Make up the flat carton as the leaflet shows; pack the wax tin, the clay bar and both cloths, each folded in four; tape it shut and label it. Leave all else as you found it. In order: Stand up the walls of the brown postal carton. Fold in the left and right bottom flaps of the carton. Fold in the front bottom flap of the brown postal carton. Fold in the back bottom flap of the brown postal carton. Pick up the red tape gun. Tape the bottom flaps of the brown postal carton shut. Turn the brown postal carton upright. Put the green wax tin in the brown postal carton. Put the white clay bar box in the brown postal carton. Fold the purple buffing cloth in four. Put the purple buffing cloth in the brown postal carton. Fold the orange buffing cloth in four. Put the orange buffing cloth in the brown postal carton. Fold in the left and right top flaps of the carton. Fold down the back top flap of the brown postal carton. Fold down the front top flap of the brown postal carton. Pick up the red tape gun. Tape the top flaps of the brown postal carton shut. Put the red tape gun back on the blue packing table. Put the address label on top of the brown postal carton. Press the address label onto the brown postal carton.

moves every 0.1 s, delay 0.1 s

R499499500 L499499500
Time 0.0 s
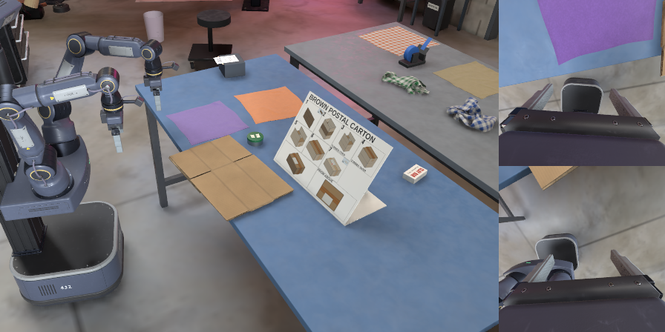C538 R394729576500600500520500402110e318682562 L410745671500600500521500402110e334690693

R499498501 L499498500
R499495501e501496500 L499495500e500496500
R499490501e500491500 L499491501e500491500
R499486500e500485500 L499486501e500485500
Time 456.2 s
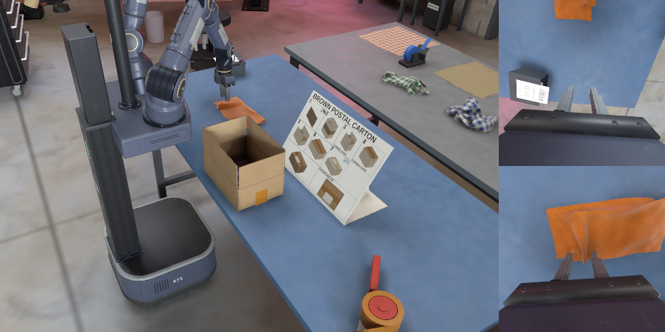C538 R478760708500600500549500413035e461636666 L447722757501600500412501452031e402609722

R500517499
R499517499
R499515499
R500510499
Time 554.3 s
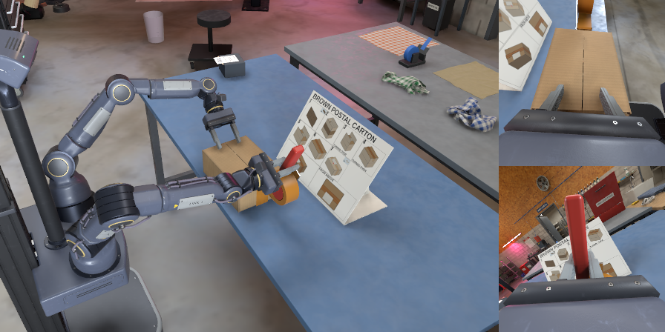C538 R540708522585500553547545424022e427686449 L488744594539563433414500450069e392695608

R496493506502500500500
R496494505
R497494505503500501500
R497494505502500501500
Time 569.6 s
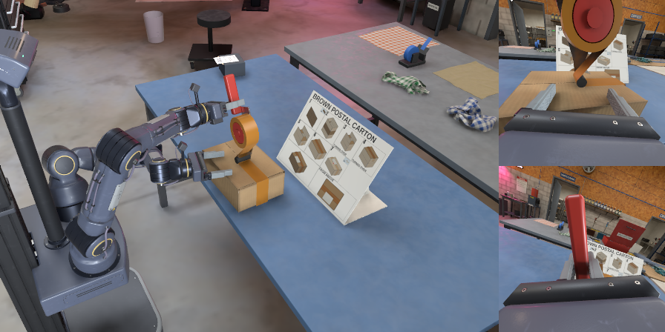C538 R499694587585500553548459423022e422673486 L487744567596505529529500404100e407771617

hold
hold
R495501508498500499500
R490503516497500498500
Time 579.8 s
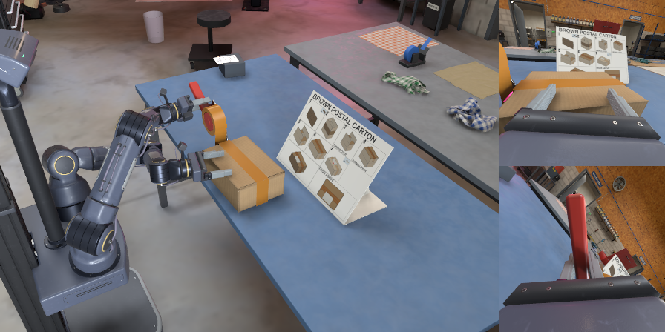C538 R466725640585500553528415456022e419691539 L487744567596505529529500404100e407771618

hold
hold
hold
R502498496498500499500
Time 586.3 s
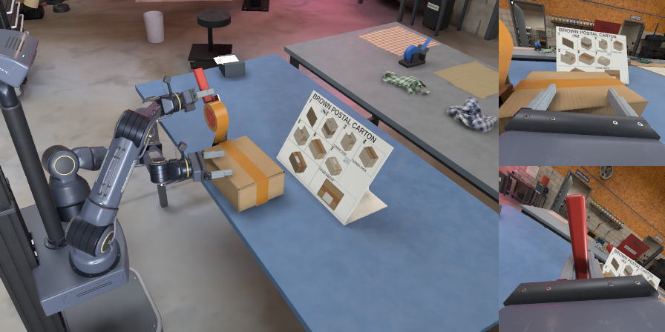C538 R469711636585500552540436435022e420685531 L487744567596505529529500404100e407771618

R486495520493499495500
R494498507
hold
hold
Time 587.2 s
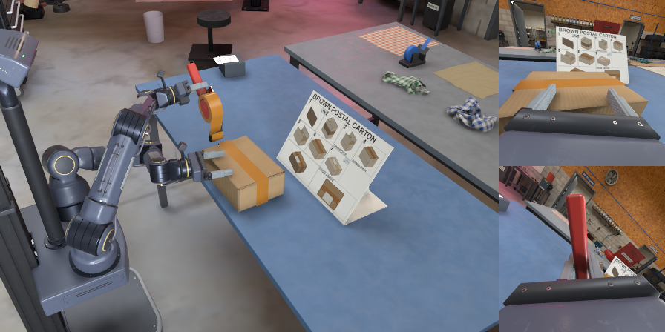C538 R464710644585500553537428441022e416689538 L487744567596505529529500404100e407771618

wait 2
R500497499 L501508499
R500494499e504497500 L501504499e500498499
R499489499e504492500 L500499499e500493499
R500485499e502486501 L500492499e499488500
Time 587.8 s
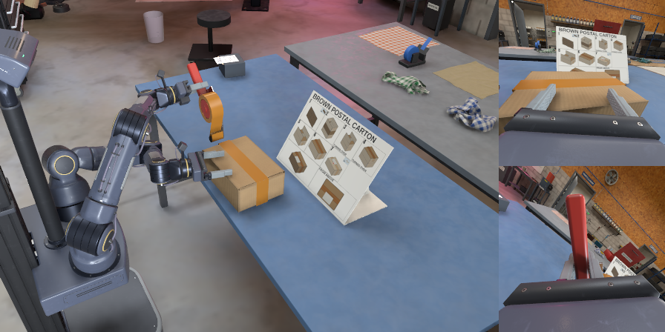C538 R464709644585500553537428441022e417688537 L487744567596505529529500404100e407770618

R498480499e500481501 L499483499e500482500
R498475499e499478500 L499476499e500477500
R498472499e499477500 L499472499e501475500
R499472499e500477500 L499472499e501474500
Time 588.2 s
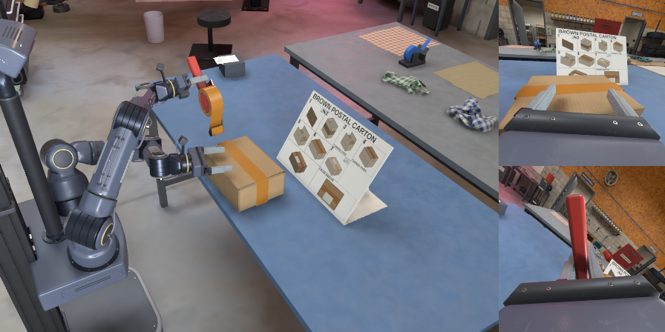C538 R464701644585500553537428441022e417681537 L487738567595508529529500404100e407763618

R500474499e500478500 L499475499e500476500
R500476498e500478500 L499477499e500478500
R499478499e501479501 L500479499e500480500
R499476499e501479501 L500477498e500478500
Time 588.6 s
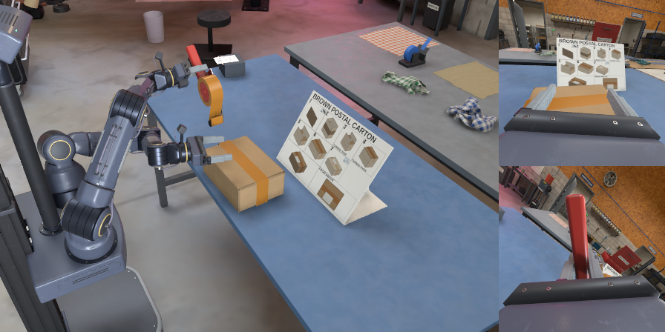C538 R464691644585500553537428441022e417671537 L487727567595508529529500404100e407753618

R500477499e501478501 L499477499e500478500
R499476498e500478500 L499477499e499478501
R499478499e500479501 L499479499e499479501
R499477499e500479501 L499478499e500479500
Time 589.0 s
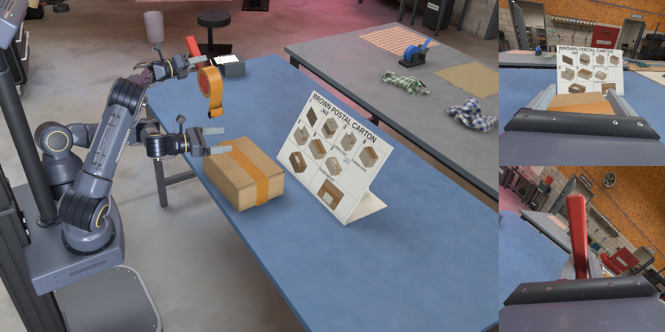C538 R464682644585500553537428441022e417662537 L487718567595508529529500404100e407744618

R499478499e501480501 L499479499e499480500
R499476499e500479501 L499477499e500479500
R499478499e500480501 L499479499e500480500
R499477499e500480501 L499478499e500479500
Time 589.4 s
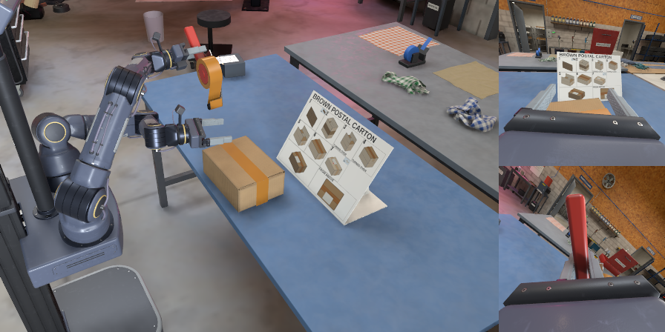C538 R464673644585500553537428441022e417653537 L487709567595508529529500404100e407735618

R499479499e501480501 L500480499e499480501
R500477498e501478501 L500477499e500478500
R499476498e500478501 L499477499e500478500
R499477498e500480501 L499478499e500480500
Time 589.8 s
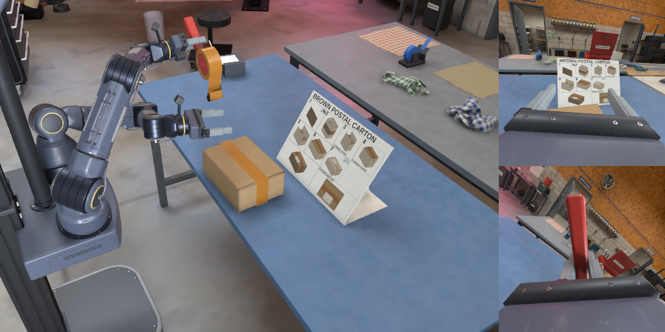C538 R464664644585500553537428441022e417644537 L488700567595508529529500404100e407726618

R499478499e500480501 L499479499e500480501
R499479499e501480501 L499479499e499480500
R499477499e501479501 L499478499e499478501
R499478499e501479501 L499479499e499480500
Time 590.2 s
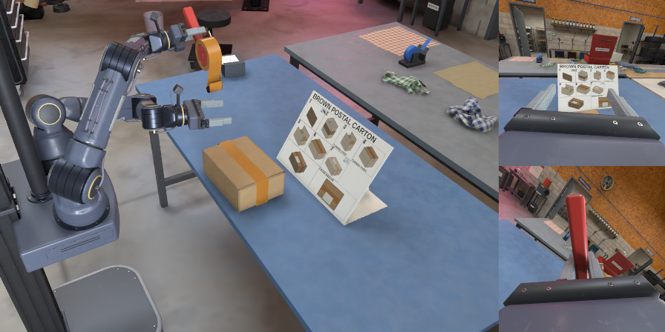C538 R464655644585500553537428441022e417635537 L487691567595508529529500404100e407717618

R499482499e501480502 L499483499e498483500
R499487499e501484502 L499487499e498487500
R499492499e500492501 L499492499
hold
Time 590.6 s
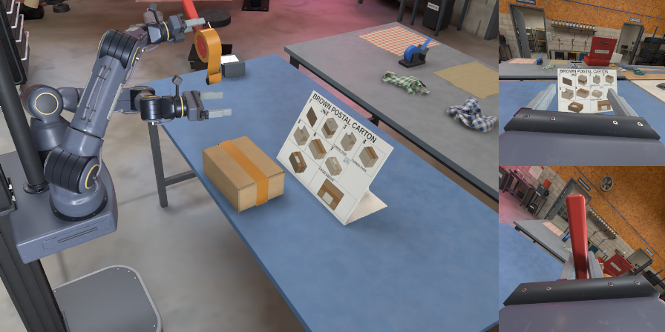C538 R464648644585500553537428441022e417627537 L487684567595508529529500404100e407710618

hold
hold
hold
R499498498
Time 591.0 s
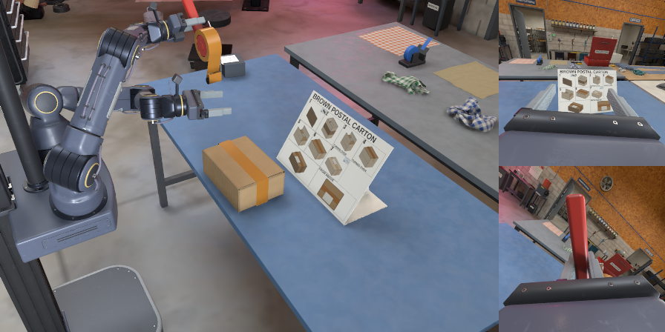C538 R464648644585500553537428441022e417627537 L487684567595508529529500404100e407709618

R501489496 L497502502502501500496
R504472492500501500500 L491508509507502501500
R507458487501500501500 L486512515511503502495
R510454482 L484514517513503502496
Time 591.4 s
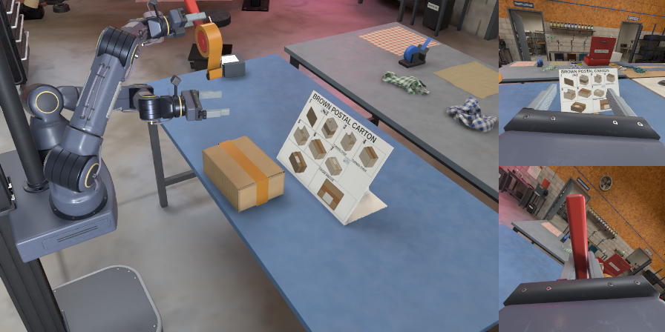C538 R466641642585500552537429440022e417625536 L485686570596507528527506404095e405710620

R514461475501500500500 L485514516513503502495e477503527
R519472467501500499500 L486514517513504503496e476503524
R522483461 L485514517513504503495
R524489457499500499500 L485515517513504502496
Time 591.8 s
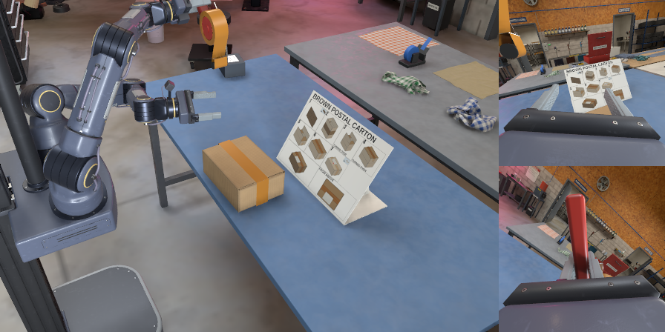C538 R472627631585499553538430439022e419619524 L479692577597506524522525406085e396710631

R523491458498499498500 L485514516513503502495
R525492458497498497500 L485513517513503502500e473496521
R528492463496495495500 L486511516514503502497e472494522
R529493473494491494500 L488509515513504502500e473489520
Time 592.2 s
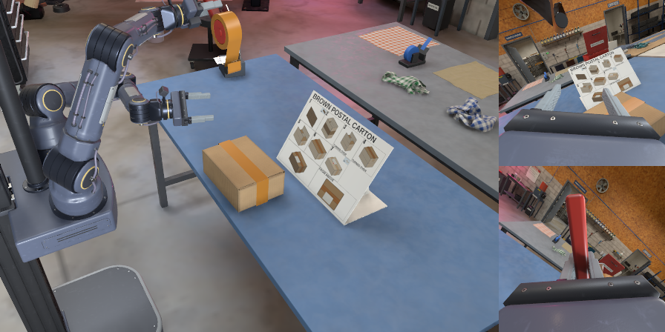C538 R483624615583498555537428441022e421613508 L473698585598504520516543411077e384709641

R530497480491489493500 L488507515513504503500e474486518
R527503482488488493500 L489505515514503503500e475486517
R523509482487489494500 L489504514514503502495
R521513481486490496500 L489503514514504502500
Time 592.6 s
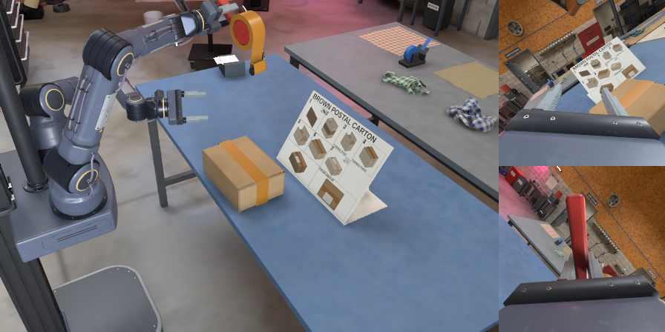C538 R494624607573499568539418457022e424612495 L469701591599504516510560421072e374704649

R521519478484492498500 L488503514514504503497
R520522475483493500500 L489503514514504503500
R517524473484494501500 L490504513513503502497e477485510
R514521474486495501500 L490503512511503502500e478488508
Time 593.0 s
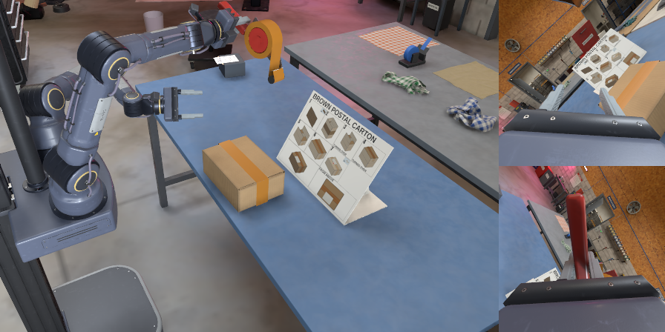C538 R503633598564514575542411481022e423611489 L465703597599505511504575434066e363695654

R511521474487497501500 L491503510510503502500
R511523471486498502500 L491502511511503502500
R512528465485499504500 L490503512512503502495
R513529459484499505500 L489504514513504502500
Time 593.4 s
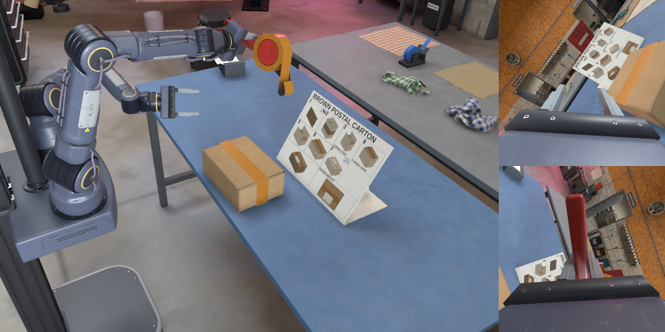C538 R508643587559531574546411500022e415608493 L461704602600506508499584446061e355689657

R512529457484500505500 L489504514514504502497
R510527456484500505500 L489504514514504502500e477486501
R507526456484501506500 L489504513513504502497e478489500
R506525454485502507500 L489504515514503502500
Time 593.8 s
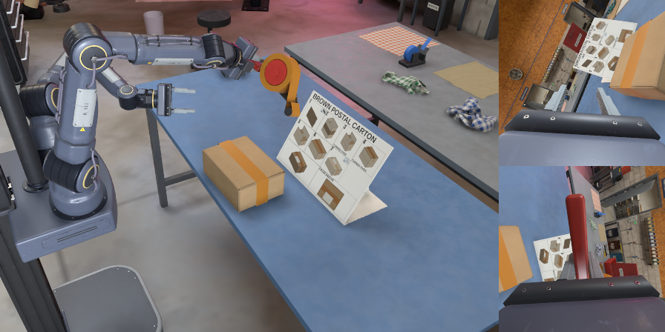C538 R513655569555551566554418518022e413608494 L457706608600508503494593464055e345682658

R503524454485502507500 L489504515514503502500
R502523453486502507500 L489504514513504502500
R501521452486503507500 L489504514513504503495
R499520451486504508500 L489504514514504503500
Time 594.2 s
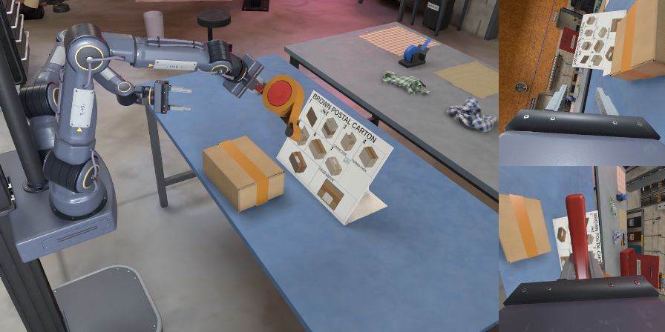C538 R515666550550569552564430532022e413608493 L452708615599511500489598483050e336676658

R497518451487504508500 L489504514514504502500
R496517451487504508500e502500503 L491503511510503501500e485498498
R494516450487504508500e502500504 L495501505505501501500e493501500
R492514450487505509500e502500503 Le500501500
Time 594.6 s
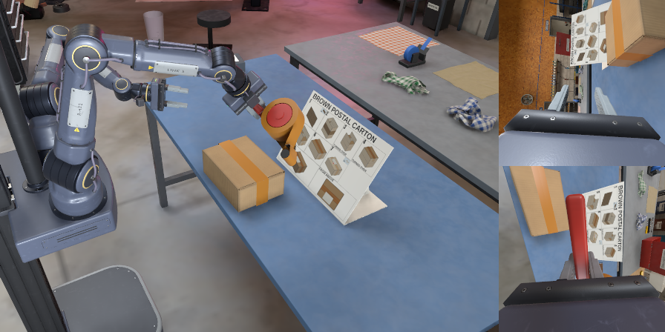C538 R513674530543583536574445539022e413608492 L449710620599514497486599500050e328671657

R490513449488506509500e502501502
R489511450488506509500
R487510450488506509500
R489506462491505507500
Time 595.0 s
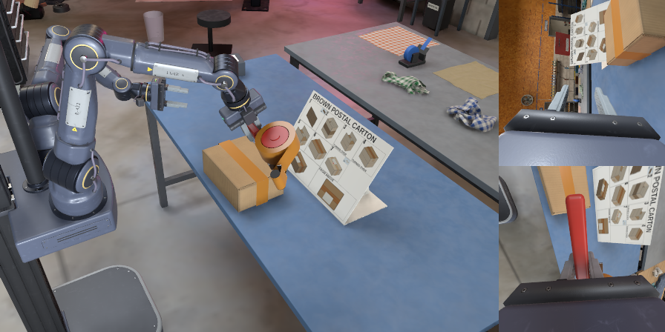C538 R509680510532593519584463540022e414608493 L449710620599514498486599500050e328671657

R494501481
R498498497498500500500
hold
hold
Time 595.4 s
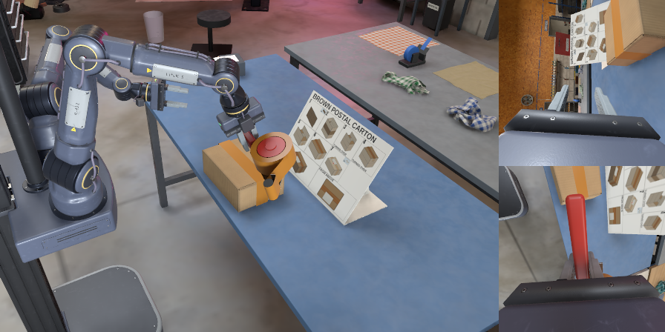C538 R507681503528595513587469539022e414608492 L449710620599514498486599500050e328671657

hold
hold
L500499499
hold
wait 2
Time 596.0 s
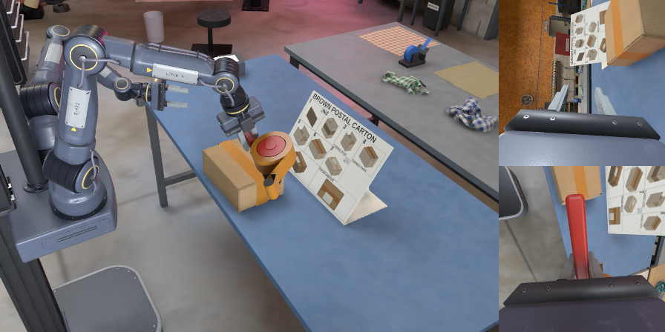C538 R507681503528595513587469539022e414608492 L449710620599514498486599500050e328671657

B501502501
B505508504
B511517508
R499498502 B516527513
B521535517
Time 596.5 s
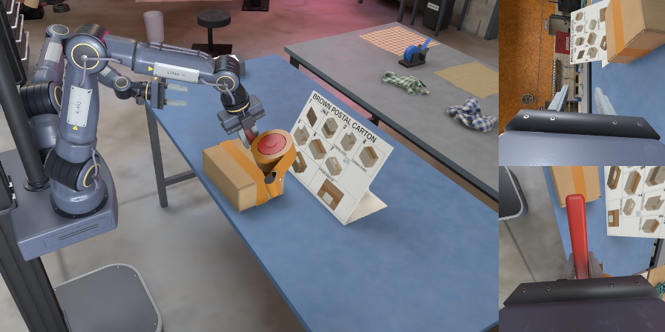C538 R508681508528595514586469540022e415608497 L448710624599514499486599500050e327671660

B525542520
B529547523
R499498498 B532553526
L498499500 B534558528
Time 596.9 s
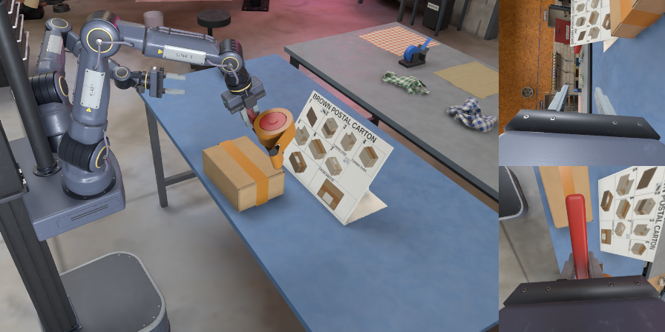C538 R508681536527595515584469545022e416608520 L443710649599514504486599499050e319671678

B535560529
L498498499500500499500 B537562530
L499499500 B537562530
B536560529
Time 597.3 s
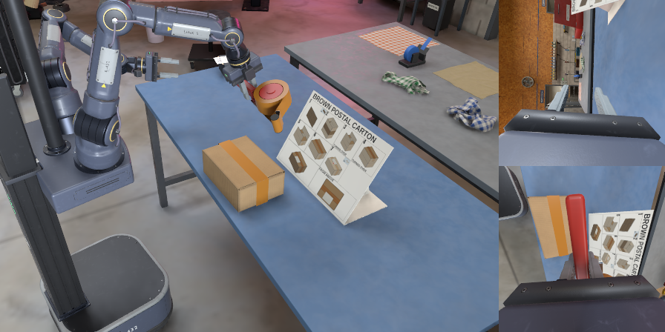C538 R506681578526595517580469552022e416608554 L431710685598514512486599498050e306671704

B534558528
B532554526
B528547523
B525541521
